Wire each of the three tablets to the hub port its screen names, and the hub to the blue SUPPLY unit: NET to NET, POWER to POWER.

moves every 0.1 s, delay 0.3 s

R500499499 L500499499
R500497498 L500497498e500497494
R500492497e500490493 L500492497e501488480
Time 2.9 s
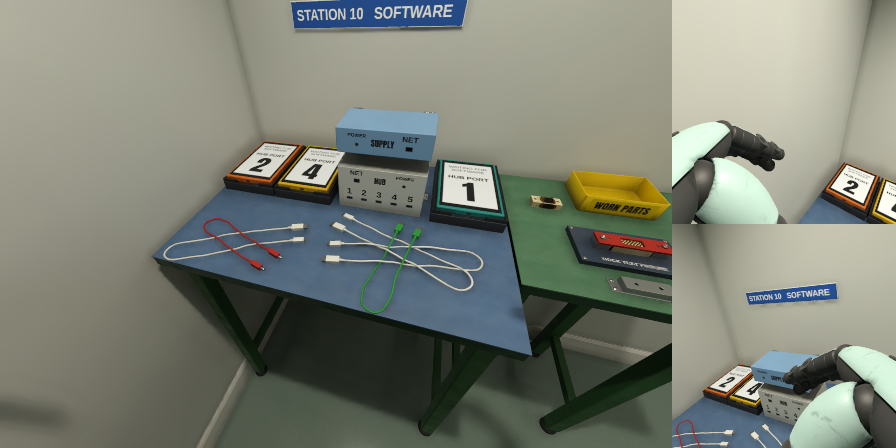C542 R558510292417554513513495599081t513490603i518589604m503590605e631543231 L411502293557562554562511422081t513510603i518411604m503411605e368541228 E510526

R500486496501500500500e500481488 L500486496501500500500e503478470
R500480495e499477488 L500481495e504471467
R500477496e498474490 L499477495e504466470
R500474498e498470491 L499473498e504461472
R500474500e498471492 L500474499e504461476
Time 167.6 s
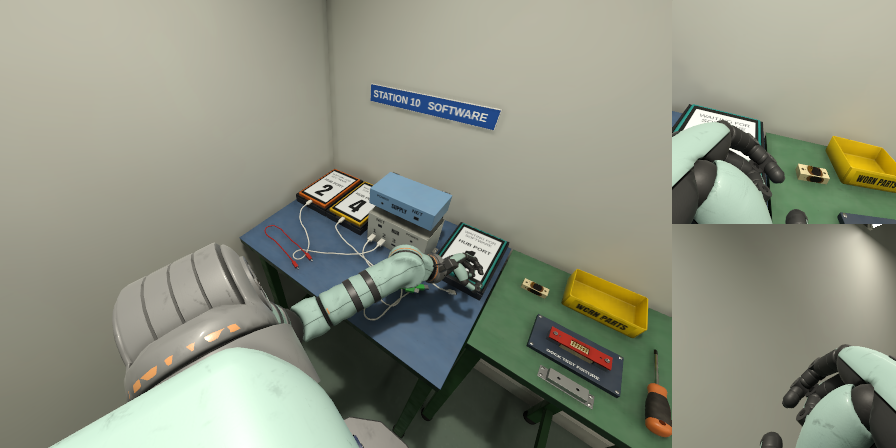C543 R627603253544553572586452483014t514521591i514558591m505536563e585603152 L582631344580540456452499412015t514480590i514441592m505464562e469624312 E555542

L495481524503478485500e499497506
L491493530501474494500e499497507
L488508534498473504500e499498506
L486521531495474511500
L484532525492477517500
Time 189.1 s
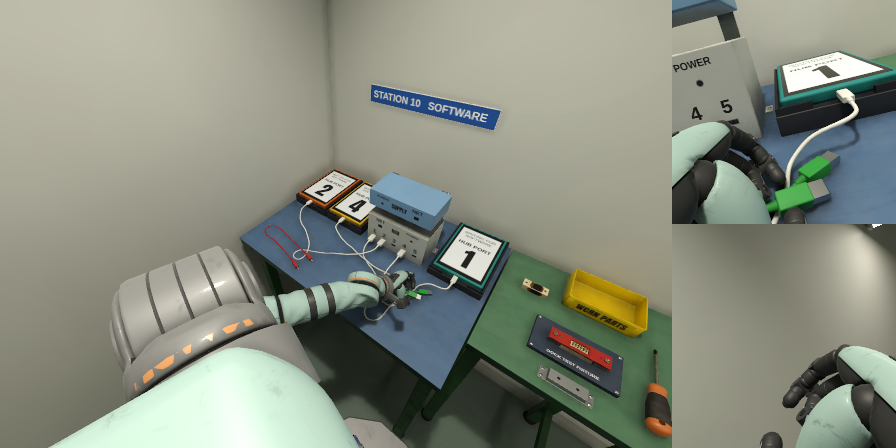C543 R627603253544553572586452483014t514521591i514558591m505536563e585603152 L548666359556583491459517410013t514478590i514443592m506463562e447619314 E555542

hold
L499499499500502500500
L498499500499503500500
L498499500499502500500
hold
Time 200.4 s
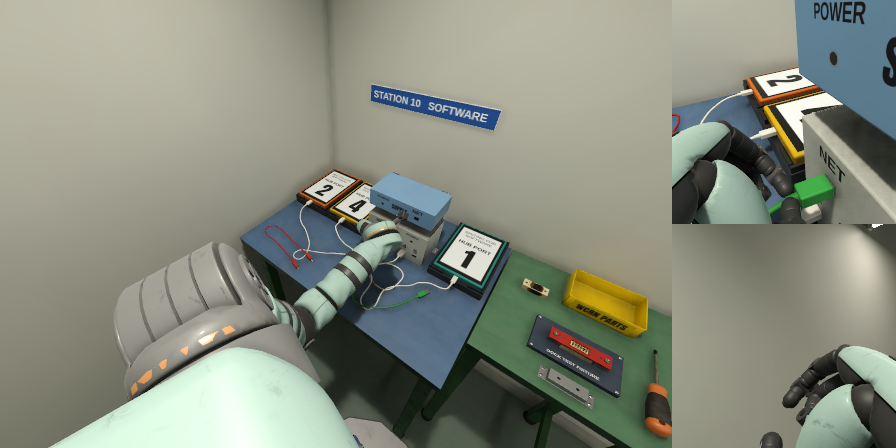C543 R627603253544553572586452483014t514521591i514558591m505536563e585603152 L525648404540578548577500436000t514471591i516456592m506463562e475623313 E555542

Lm500500497
hold
Lm500500497
Lt503485492i503513491
L503499501t502490495i502507495m499500500
L501499499t501501499i500495499m499499503
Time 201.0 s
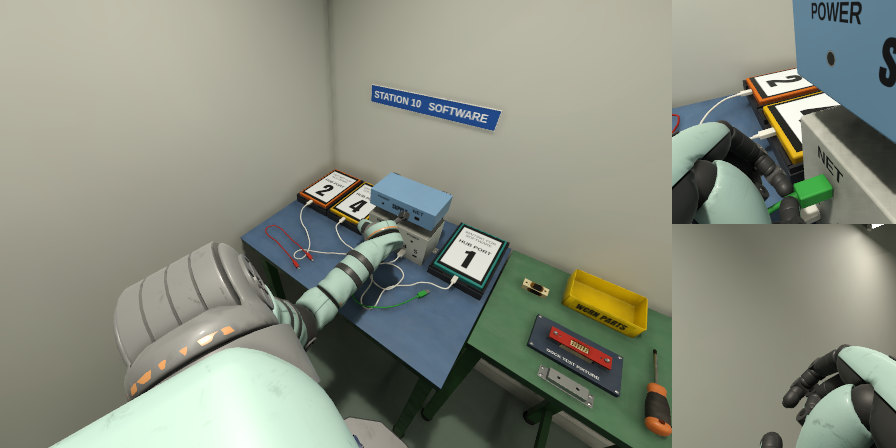C543 R627603253544553572586452483014t514521591i514558591m505536563e585603153 L526648404539578548577501436000t514470590i516456591m506463557e477623314 E555542

Lt500508501i498487500m500499504
Lt500510501i498486501
Lt500511502i498487502m500500502
L498497498i499495501m500501503
L493493492t500501500i500499500
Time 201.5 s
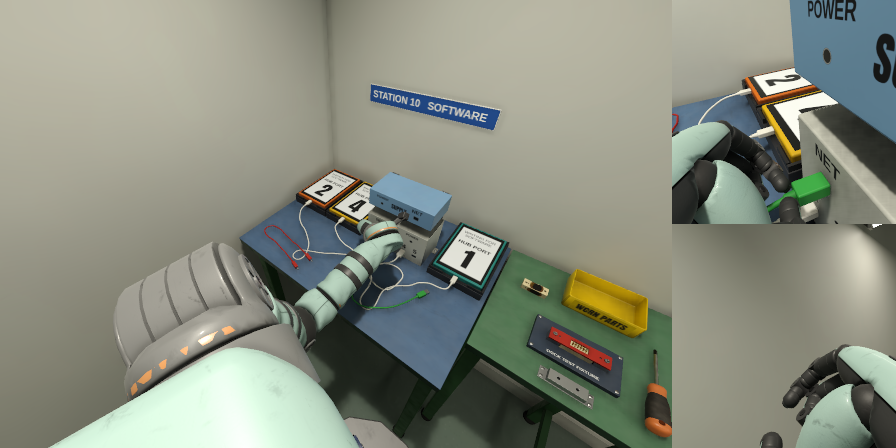C543 R627603253544553572586452483014t514521591i514558591m505536563e584603152 L525649403540578548577500436008t514475590i515446591m505462559e475623313 E555542

L487489485i500502500
L482483480e485507484
L479477476t500499500i500501500e484507482
L478470475e483505485
L480464476e485502490
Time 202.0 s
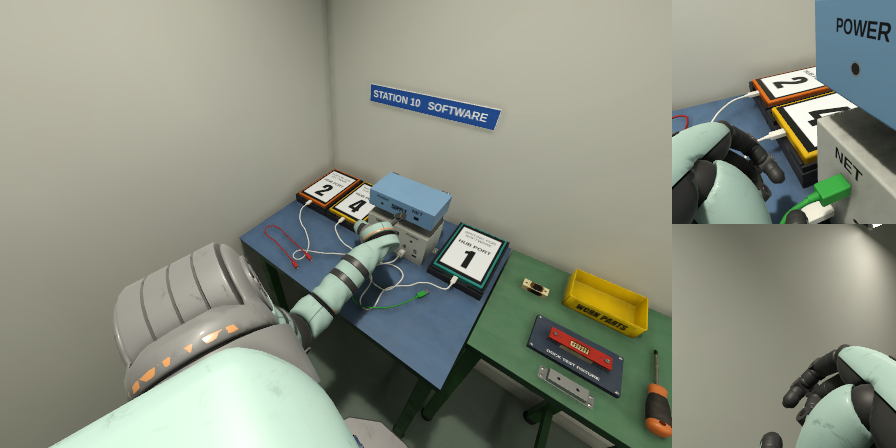C543 R626603253544553572586452483014t514521591i514558591m505536563e584603152 L522645399540578548577500436015t514480591i514442592m505463562e473624309 E555542

L485462482e495501495
L490463489e502499502
L496470496e503497510
L501479501e505497511
L501489501
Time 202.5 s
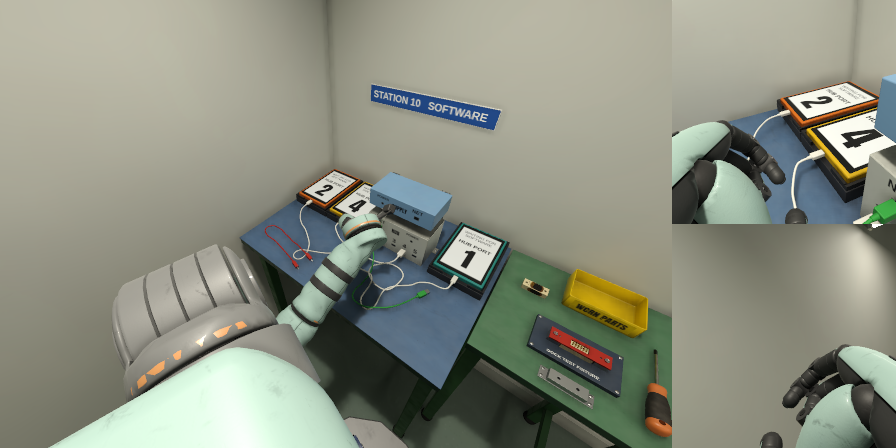C543 R627603253544553572586452483014t514521591i514558591m505536563e585603152 L512627387540578548576500436014t514479591i514442592m505463562e466627303 E555542

hold
hold
B500501499
B499510496
B498525490
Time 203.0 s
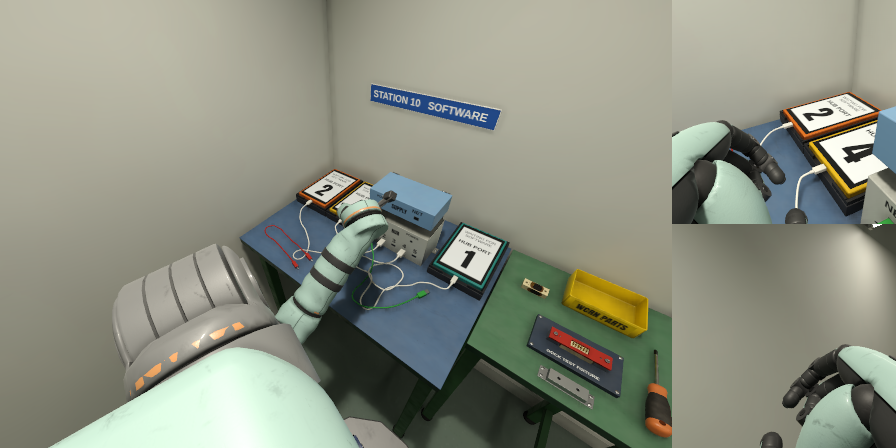C543 R627603253544553572586452483014t514521591i514558591m505536563e585603152 L512620387540578548577500436014t514479591i514442592m505463562e467626306 E555542

B497538484
B497544481
L495502505 B497542482
B497532486
B498516493
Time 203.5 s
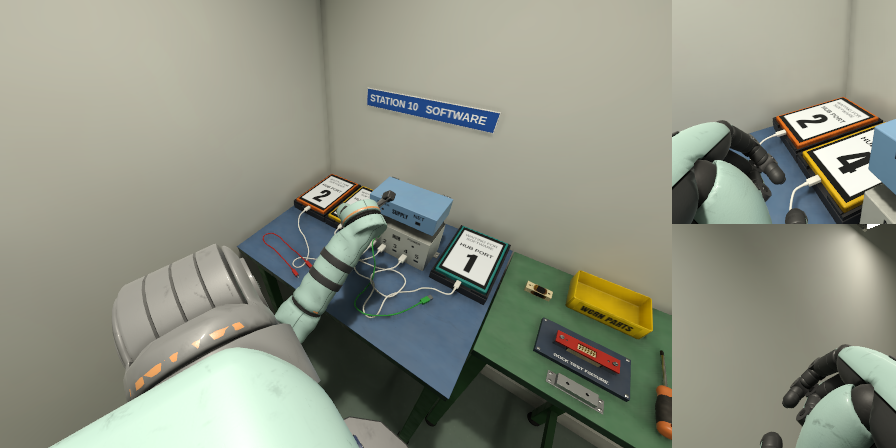C543 R626603254544553572586452483014t514521591i514558591m505536563e584604154 L511620388540578548577500436014t514479591i514442592m505463562e466626307 E555542

hold
hold
hold
hold
hold
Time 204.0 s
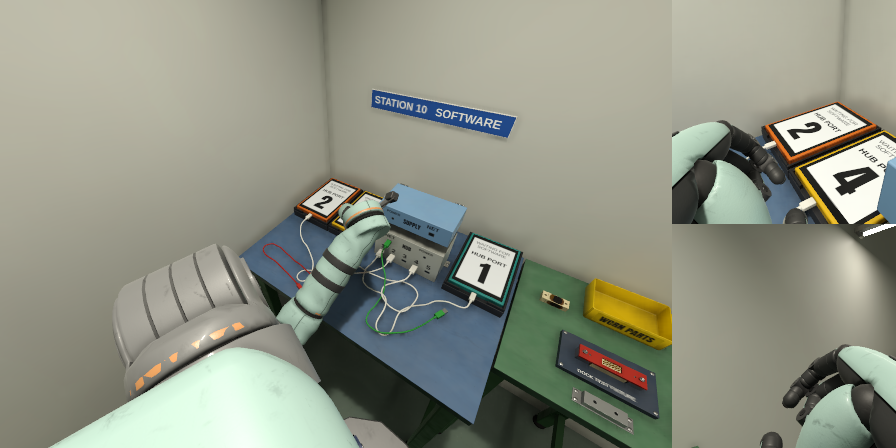C543 R628603252544553572586452483014t514521591i514558591m505536563e585603150 L513620386540578548577500436014t514479591i514442592m505463562e469626305 E555542

hold
hold
hold
hold
hold
